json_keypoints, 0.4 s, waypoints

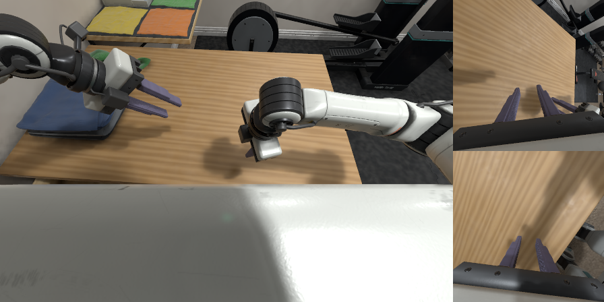R 376 -65 877, 24 7 -97, -94 -24 -25, 38. L 443 153 975, 31 -50 -81, 21 -79 57, 45. Base. Head 0 63. Camera 133 0 1323, 45 0 -89, 0 -100 0
{"right": {"points": [346.9, -72.8, 993.1, 402.9, -57.6, 884.1, 348.1, -71.9, 869.6]}, "left": {"points": [405.5, 213.1, 1071.4, 449.5, 126.9, 993.2, 436.1, 178.5, 955.9]}, "base": [0.0, 0.0, 0.000], "head": [-0.001, 1.099]}

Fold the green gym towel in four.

{"right": {"points": [347.0, -72.1, 993.1, 403.0, -57.1, 884.0, 348.1, -71.4, 869.6]}, "left": {"points": [405.5, 214.5, 1071.2, 449.5, 128.3, 993.2, 436.1, 179.8, 955.9]}, "base": [5.7, -0.1, -0.024], "head": [-0.001, 1.098]}
